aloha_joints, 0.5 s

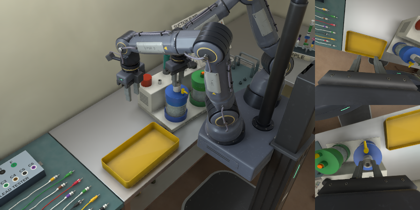R joints -45 44 3 95 -18 58 -112, 360 101 224, 0 0 -100, 14 99 0, 27. L joints 47 0 30 103 -20 73 -2, 350 377 324, -1 0 -100, 17 -99 0, 39. Torso joints 580. Base. Camera -383 999 1121, 52 -54 -66, -72 -70 0
[0.820, -0.006, 0.521, 1.798, -0.347, 1.266, -0.034, 0.35, -0.789, 0.762, 0.056, 1.651, -0.322, 1.016, -1.961, 0.24, 0.580, 0.000, 0.000, 0.000]

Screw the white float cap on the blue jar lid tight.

[0.820, -0.006, 0.521, 1.798, -0.348, 1.266, -0.034, 0.35, -0.786, 0.764, 0.060, 1.647, -0.322, 1.019, -1.974, 0.21, 0.580, 0.000, 0.000, 0.000]
